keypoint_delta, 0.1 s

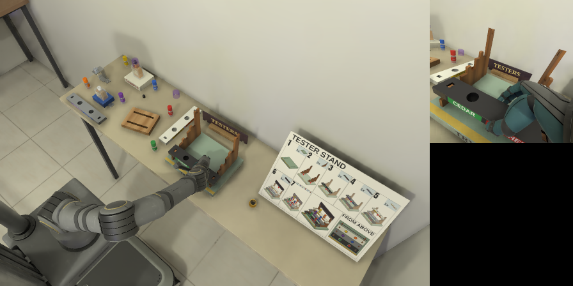R -68 1104 643, -36 88 32, 63 -2 78, 40, tips 12 12 104, 17 65 106, 3 65 105. Base. Camera 1171, 0 83 56, 100 0 0

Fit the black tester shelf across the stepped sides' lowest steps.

R500506500509500511491501488t502528492i500481496m500489497 B500500500
